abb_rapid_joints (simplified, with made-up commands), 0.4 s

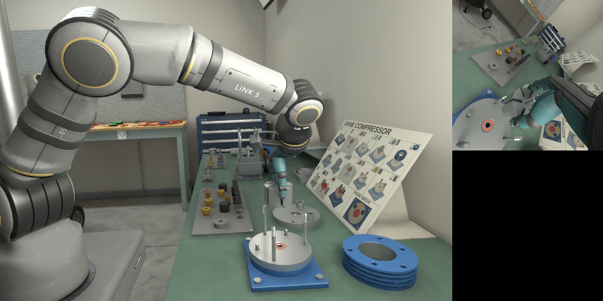R joints 30 35 49 87 12 60 -83, 493 147 165, 0 0 -100, 2 100 0, 55, tips 13 8 105, 20 76 107, 5 75 105. Torso joints 486. Base. Camera 359 -405 368, 4 98 -20, 100 -4 -4
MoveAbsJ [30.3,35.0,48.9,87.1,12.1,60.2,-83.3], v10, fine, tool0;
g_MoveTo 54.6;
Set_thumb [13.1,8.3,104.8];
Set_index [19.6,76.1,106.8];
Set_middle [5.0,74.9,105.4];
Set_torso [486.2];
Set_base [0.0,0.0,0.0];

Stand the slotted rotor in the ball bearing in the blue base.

MoveAbsJ [33.5,39.6,46.9,93.2,11.0,53.7,-90.4], v200, fine, tool0;
g_MoveTo 39.9;
Set_thumb [14.6,41.6,96.7];
Set_index [18.5,64.6,107.1];
Set_middle [5.0,54.9,101.3];
Set_base [0.0,-0.2,0.0];
